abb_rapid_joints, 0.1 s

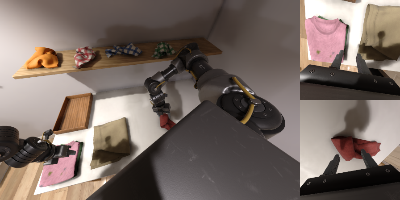R joints 82 42 -120 118 -75 -10 39, 328 -352 874, -25 -19 -95, -76 -57 32, 66. L joints 89 37 -112 118 -65 -18 -41, 454 229 933, 12 -6 -99, -49 -87 0, 40. Torso joints 833. Base. Head -38 52. Camera 109 -47 1522, 49 -38 -79, -62 -79 0
T_ROB_R: MoveAbsJ [81.9,42.5,-120.5,117.9,-75.2,-10.4,38.7], vmax, fine, tool0;
T_ROB_R: g_MoveTo 65.7;
T_ROB_L: MoveAbsJ [88.7,36.9,-112.2,118.5,-64.9,-17.9,-40.8], vmax, fine, tool0;
T_ROB_L: g_MoveTo 39.6;
Set_torso [833.1];
Set_base [0.0,0.0,0.0];
Set_head [-38.0,52.0];

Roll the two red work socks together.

T_ROB_R: MoveAbsJ [84.0,34.4,-125.7,110.9,-75.4,-1.9,38.7], vmax, fine, tool0;
T_ROB_L: MoveAbsJ [88.6,36.9,-112.2,118.5,-64.8,-17.9,-40.9], vmax, fine, tool0;
Set_base [-0.1,0.0,0.0];
